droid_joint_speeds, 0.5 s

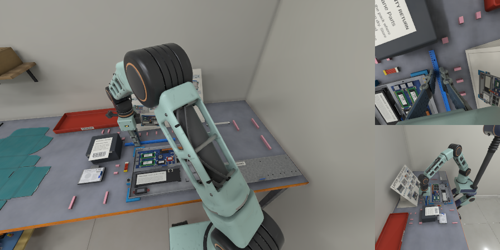R joints -33 39 2 85 -1 56 -55, 496 313 824, 0 -1 -100, 100 1 0, 13. Torso joints 243. Base. Camera 1 123 1383, 71 -10 -69, -14 -99 0

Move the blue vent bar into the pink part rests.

[0.00, 0.00, 0.00, 0.00, 0.00, -0.01, 0.00, 0.83, 0.000, 0.000, 0.000, 0.000]
